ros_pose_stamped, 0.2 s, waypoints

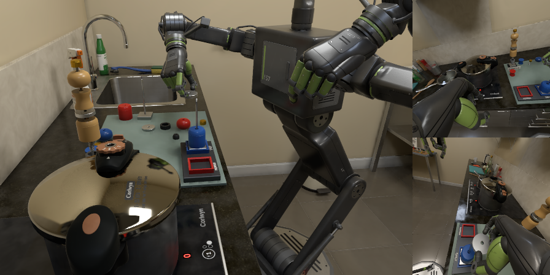R 401 -4 198, -27 23 -93, 69 73 -2, 26, tips 16 19 107, 16 75 108, 6 45 62, -10 42 56, -22 42 51. L 332 368 298, 1 -38 -92, -100 0 -1, 14, tips 15 -27 124, 15 -67 126, 6 -43 74, -10 -40 66, -22 -39 60. Base. Camera 747 791 487, -40 -80 -44, -89 45 0
right_pose: {position: {x: 0.4009, y: -0.0044, z: 0.1977}, orientation: {x: -0.364, y: -0.913, z: -0.058, w: 0.172}}
right_gripper: {position: 0.0261}
right_thumb: {thumb_x: 0.0165, thumb_y: 0.0190, thumb_z: 0.1071}
right_index: {index_x: 0.0163, index_y: 0.0746, index_z: 0.1078}
right_middle: {middle_x: 0.0060, middle_y: 0.0455, middle_z: 0.0625}
right_ring: {ring_x: -0.0101, ring_y: 0.0424, ring_z: 0.0561}
right_little: {little_x: -0.0219, little_y: 0.0418, little_z: 0.0511}
left_pose: {position: {x: 0.3321, y: 0.3684, z: 0.2977}, orientation: {x: 0.692, y: -0.695, z: 0.140, w: 0.135}}
left_gripper: {position: 0.0136}
left_thumb: {thumb_x: 0.0152, thumb_y: -0.0267, thumb_z: 0.1243}
left_index: {index_x: 0.0150, index_y: -0.0672, index_z: 0.1255}
left_middle: {middle_x: 0.0064, middle_y: -0.0434, middle_z: 0.0742}
left_ring: {ring_x: -0.0101, ring_y: -0.0399, ring_z: 0.0660}
left_little: {little_x: -0.0215, little_y: -0.0386, little_z: 0.0600}
base: {forward: 0.0000, left: 0.0000, turn_left: 0.000}

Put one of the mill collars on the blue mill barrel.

right_pose: {position: {x: 0.3909, y: 0.0048, z: 0.1987}, orientation: {x: -0.365, y: -0.913, z: -0.058, w: 0.172}}
right_gripper: {position: 0.0107}
right_thumb: {thumb_x: 0.0174, thumb_y: 0.0289, thumb_z: 0.1046}
right_index: {index_x: 0.0183, index_y: 0.0643, index_z: 0.1046}
right_middle: {middle_x: 0.0061, middle_y: 0.0451, middle_z: 0.0628}
right_ring: {ring_x: -0.0106, ring_y: 0.0419, ring_z: 0.0566}
right_little: {little_x: -0.0214, little_y: 0.0414, little_z: 0.0512}
left_pose: {position: {x: 0.3320, y: 0.3687, z: 0.2976}, orientation: {x: 0.692, y: -0.695, z: 0.140, w: 0.135}}
left_gripper: {position: 0.0141}
left_thumb: {thumb_x: 0.0154, thumb_y: -0.0264, thumb_z: 0.1243}
left_middle: {middle_x: 0.0064, middle_y: -0.0435, middle_z: 0.0744}
left_ring: {ring_x: -0.0102, ring_y: -0.0402, ring_z: 0.0653}
left_little: {little_x: -0.0213, little_y: -0.0386, little_z: 0.0601}
base: {forward: 0.0001, left: 0.0002, turn_left: 0.000}
